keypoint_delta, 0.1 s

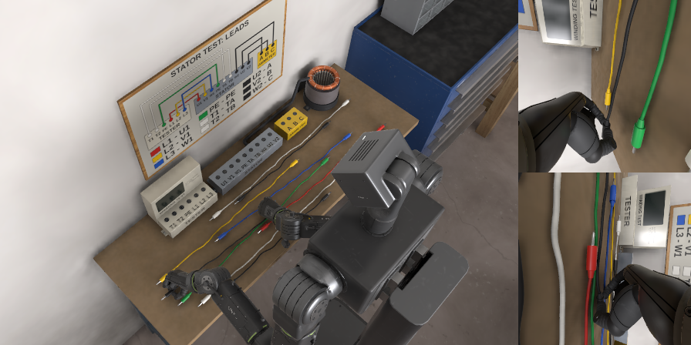R 49 1525 809, 22 73 65, -95 0 32, 2, tips 15 28 91, 15 46 93, 6 37 53, -8 35 48, -18 35 43. L -263 1505 504, -55 73 -42, 61 0 -79, 2, tips 16 -28 90, 15 -48 92, 5 -39 53, -9 -37 47, -18 -35 43. Base. Camera 2383, 0 85 53, 100 -1 0

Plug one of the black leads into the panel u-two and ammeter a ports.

R500500500505500499496500502t500498500i500502500m500500500r500499500l500500500 L500500500497500503503500496t501483490i503515490m500500500r500501499l500500500
